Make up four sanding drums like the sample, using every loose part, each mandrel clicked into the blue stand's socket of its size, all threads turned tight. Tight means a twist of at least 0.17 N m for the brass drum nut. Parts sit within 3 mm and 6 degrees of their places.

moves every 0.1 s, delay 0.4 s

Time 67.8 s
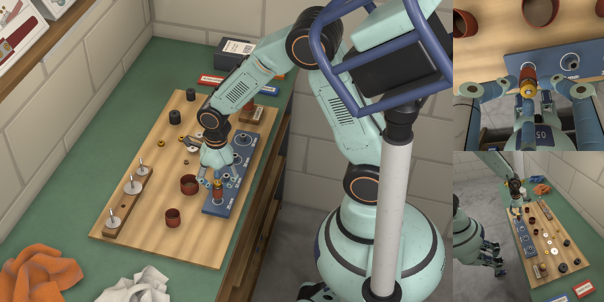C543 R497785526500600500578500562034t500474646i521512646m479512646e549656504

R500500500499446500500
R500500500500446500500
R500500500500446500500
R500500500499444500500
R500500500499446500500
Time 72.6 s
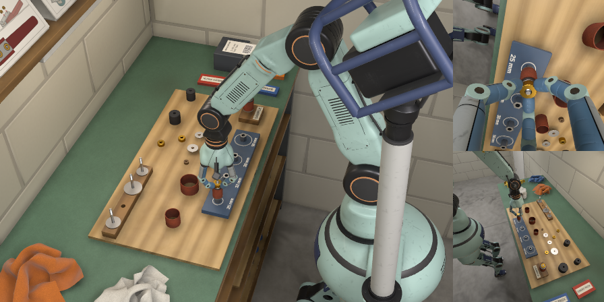C543 R497785526500600500420500559018t500483645i515508645m485509646e549656504

R500500500500554500500
R500500500501556500500
R500500500501555500500
R500500500500555500500
R500499500500555500500i484493491m516488490
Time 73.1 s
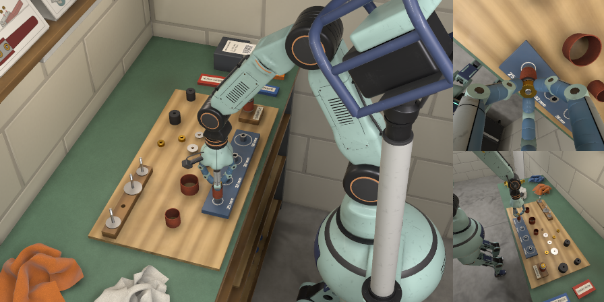C543 R497785526500600500510500599018t500483645i515508645m485509646e549656504

R500500500501554499500
R500500500501555499500
R500499500500543500500
R500499500500521500500
hold
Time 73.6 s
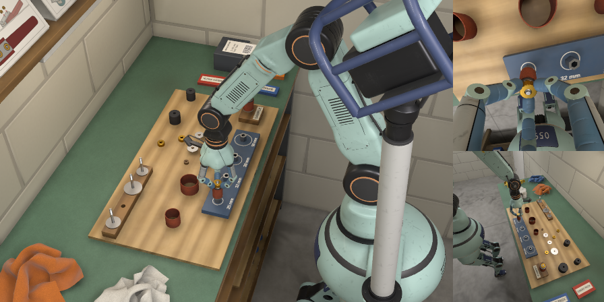C543 R497785526500600500591500541018t500483645i515508645m485509646e549656504

hold
hold
hold
hold
hold
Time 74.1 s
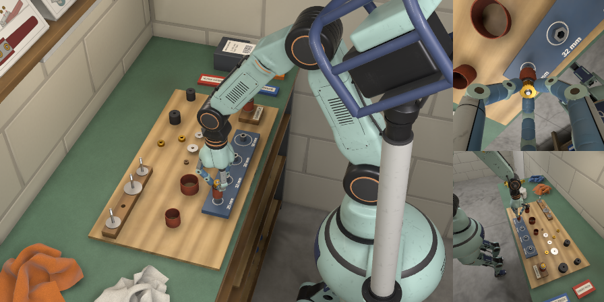C543 R497785526500600500599500483018t500483645i514509645m485508646e549656504

hold
Rt500506497i492496496m508494495
Rt500499500i499500500m501500500
Rt500498500i502501500m498501500
R500499500t500496500i503502500m497502500
Rt500496500i503502500m497502500
Rt500498500
Rt500498500i503502500m497502500
Ri503501500
R500500500500488500500t500498501i503501501m498501500
R500500500500465500500t500498501
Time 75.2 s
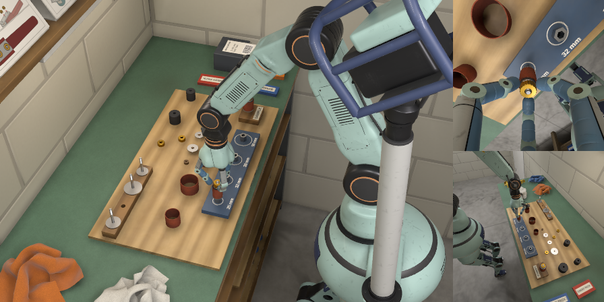C543 R497785526500600500599500483028t500477646i518511646m481511646e549656504

R500500500499450501500
R500500500499445501500
R500500500500444500500
R500500500500445500500
R500500500499446500500
R500500500499444500500
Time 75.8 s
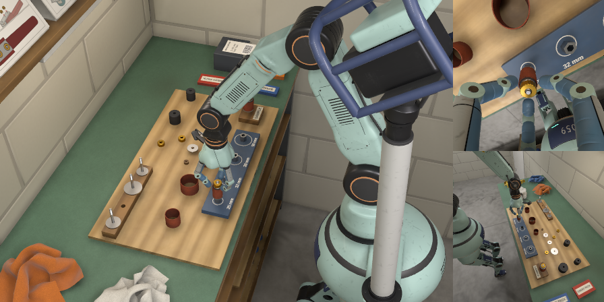C543 R497785526500600500596500526034t500475647i522512647m479512646e549656504

R500500500500446500500
R500500500500445500500
R500500500499446500500
R500500500499445500500
R500500500499446500500
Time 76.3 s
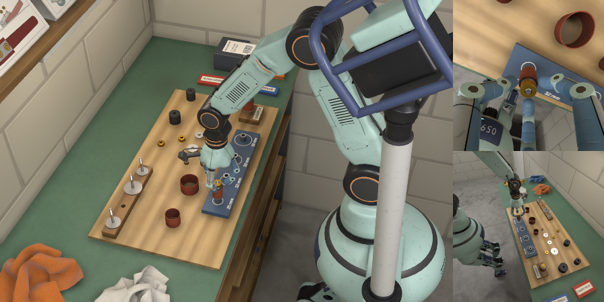C543 R497785526500600500525500597034t500475647i522512647m479512646e549656504

R500500500500445500500
R500500500500445500500
R500500500499444500500
R500500500499444500500
R500500500500445500500
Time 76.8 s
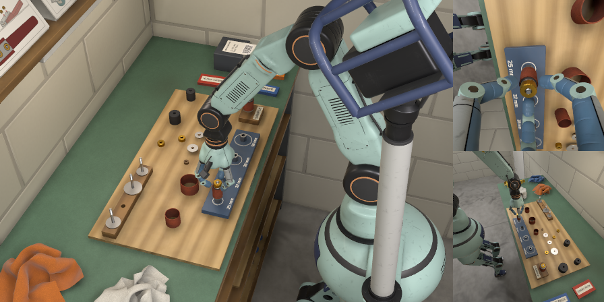C543 R497785526500600500429500571034t500475647i522512647m479512646e549656504

R500500500500446500500
R500500500500446500500
R500500500499444500500
R500500500499445500500
R500500500500444500500
